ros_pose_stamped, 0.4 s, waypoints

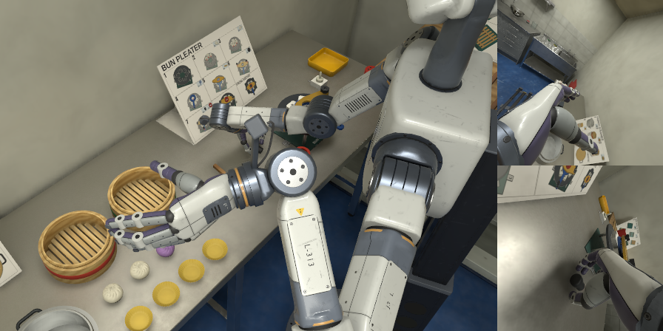R 499 -296 21, -43 7 -90, -16 -99 0, 44, tips 15 17 124, 23 76 125, 7 76 126, -10 40 66, -21 39 59. L 438 474 667, 98 -4 -22, -3 -100 4, 96, tips 15 12 123, 21 -106 124, 4 -106 125, -13 -107 122, -28 -104 102. Base. Camera 158 839 1220, 20 -64 -74, -94 -35 4
right_pose: {position: {x: 0.4985, y: -0.2961, z: 0.0212}, orientation: {x: -0.971, y: 0.080, z: 0.224, w: 0.018}}
right_gripper: {position: 0.0439}
right_thumb: {thumb_x: 0.0147, thumb_y: 0.0174, thumb_z: 0.1245}
right_index: {index_x: 0.0234, index_y: 0.0763, index_z: 0.1253}
right_middle: {middle_x: 0.0067, middle_y: 0.0763, middle_z: 0.1256}
right_ring: {ring_x: -0.0096, ring_y: 0.0403, ring_z: 0.0660}
right_little: {little_x: -0.0213, little_y: 0.0394, little_z: 0.0594}
left_pose: {position: {x: 0.4382, y: 0.4741, z: 0.6666}, orientation: {x: 0.781, y: 0.002, z: 0.624, w: 0.025}}
left_gripper: {position: 0.0960}
left_thumb: {thumb_x: 0.0150, thumb_y: 0.0120, thumb_z: 0.1231}
left_index: {index_x: 0.0211, index_y: -0.1056, index_z: 0.1242}
left_middle: {middle_x: 0.0040, middle_y: -0.1062, middle_z: 0.1253}
left_ring: {ring_x: -0.0126, ring_y: -0.1069, ring_z: 0.1215}
left_little: {little_x: -0.0282, little_y: -0.1044, little_z: 0.1022}
base: {forward: 0.0000, left: 0.0000, turn_left: 0.000}

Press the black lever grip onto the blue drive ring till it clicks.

right_pose: {position: {x: 0.4984, y: -0.2962, z: 0.0214}, orientation: {x: -0.971, y: 0.079, z: 0.224, w: 0.018}}
right_gripper: {position: 0.0316}
right_thumb: {thumb_x: 0.0148, thumb_y: 0.0248, thumb_z: 0.1245}
right_index: {index_x: 0.0234, index_y: 0.0695, index_z: 0.1253}
right_middle: {middle_x: 0.0067, middle_y: 0.0682, middle_z: 0.1256}
right_little: {little_x: -0.0213, little_y: 0.0395, little_z: 0.0588}
left_pose: {position: {x: 0.4382, y: 0.4740, z: 0.6666}, orientation: {x: 0.781, y: 0.002, z: 0.624, w: 0.025}}
base: {forward: 0.0001, left: 0.0001, turn_left: 0.000}
